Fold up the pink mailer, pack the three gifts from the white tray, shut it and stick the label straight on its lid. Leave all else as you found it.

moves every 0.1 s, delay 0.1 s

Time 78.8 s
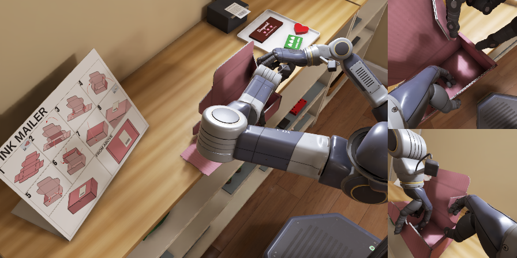C552 R551731479438575478422441519038t515519624i524572625m506573625r490541566l479539560e653749444 L544752452531593480562464430036t514482624i523431624m506432624r490459564l479461559e510669377

R484500498517495504500i500502500m501502501
R482501501517496504500i499501500m501503501
R481501503517496504500i499500500e501498520
R488500503511497503500m500503501
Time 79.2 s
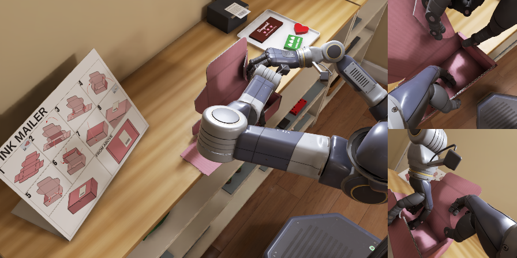C552 R543732480434575494425434497040t515519624i524574625m507573625r490541566l479539560e653749451 L544752452531593480561464430036t514482624i523431624m506432624r490459564l479461559e510669377

Rm500503501
Rm500504501
R500500500
hold
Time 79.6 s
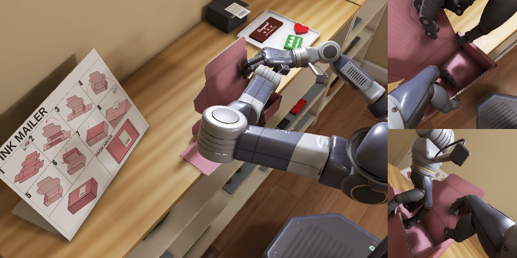C552 R542732481433574495426433494040t515519624i524574625m507574625r490541566l479539560e653749452 L544752452531593480561464430036t514482624i523431624m506432624r490459564l479461559e510669377

hold
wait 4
Rm499503500
hold
hold
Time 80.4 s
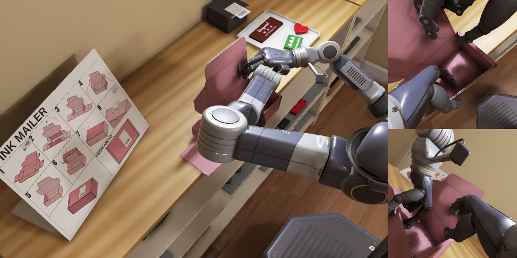C552 R542732481433574495426433494041t515519624i524574625m506575625r490541566l479539560e653749452 L544752452531593480561464430036t514482624i523431624m506432624r490459564l479461559e510669377

hold
hold
R503499500499500499500
R517497497497500493500m500501500
R531494494496500486500
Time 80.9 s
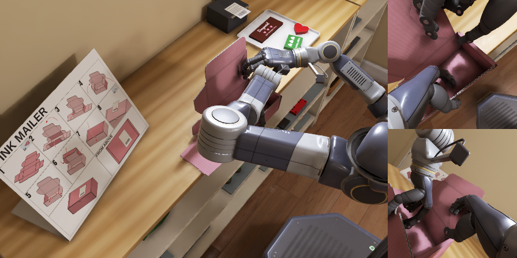C552 R544732480435576494425435495041t515519624i524574625m506576625r490541566l479539560e653749452 L544752452531593480561464430036t514482624i523432624m506432624r490459564l479461559e510669377

R535493493494501483500
R532493495492503483500
R526492498492505484500m500499500
R520492501492507484500m500498500
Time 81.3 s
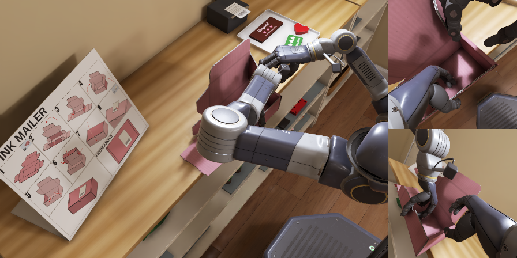C552 R558729478454588488411454503041t515519624i524574625m506576625r490541566l479539560e653747457 L544752452531593480561464430036t514482624i523431624m506432624r490459564l479461559e510669377

R516492502491508484500
R514492502492507486500
R509495501495504492500
R503498500499502497500
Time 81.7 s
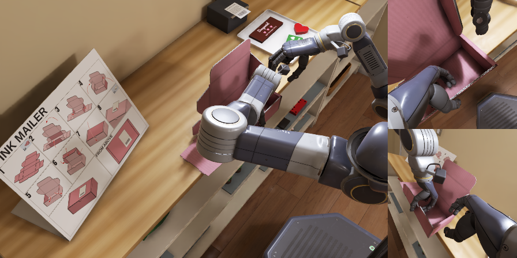C552 R566726479471594481405475518040t515519624i524574625m506574625r490541566l479539560e652743469 L544752452531593480561464430036t514482624i523432624m506432624r490459564l479461559e510669377

hold
R500500499
L503507496t501500500m500495502r500500501
L502499497t500507501i501488503m500488503
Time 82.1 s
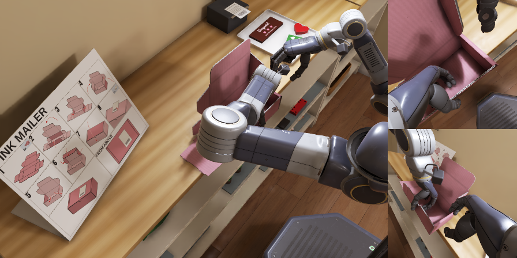C552 R566726479473594481405476519040t515519624i524574625m506574625r490541566l479539560e652743470 L544752452531593480561464430036t515482624i523432624m506432624r490459564l479461559e510669377

L502490498t500519501i501474503m500476503l500500501
L503479498501501502500t500526499i501466499m500469501r500501501e500486496
R500499498499501499500t500495500i500505500m500505500 L504472495504503505500t501522498i500474497m500474499e501478493
R500499493497506496500t500489500i500511500m500511500 L504468493508505508500
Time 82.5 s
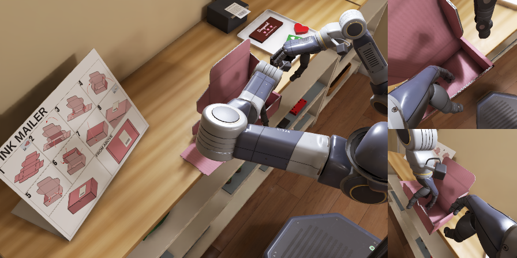C552 R566726479473594481405476519041t515519624i524575625m506574625r490541566l479539560e652743470 L544746452529593480561465429087t515504625i524401626m506404627r491460566l479461559e510663376

R499498489495511494500 L502469491510506509500
R498498487494514492500 L494473483512503506500
R497498487494515491500e487491517 L486477474514501501500e497491445
R496498486494515491500e484489519 L480482468514499497500e499507427
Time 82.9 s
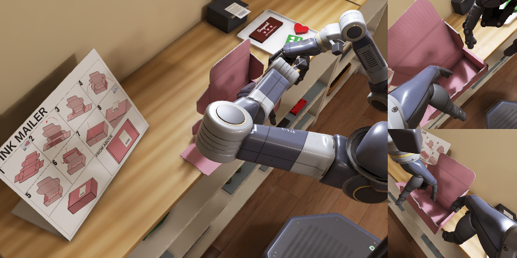C552 R566725474479595478408488537061t515508624i524585625m506585625r490541566l479539560e648741475 L543733447519598494559484421096t516512623i524394624m506394625r491460566l479461559e509656360

R495499486495514491500 L477486464514498495500e505524418
R490501483496512489500 L475488464515497495500e516524416
R485504480498509487500 L473490465514497495500
R479508478501503486500 L465498470509498494500
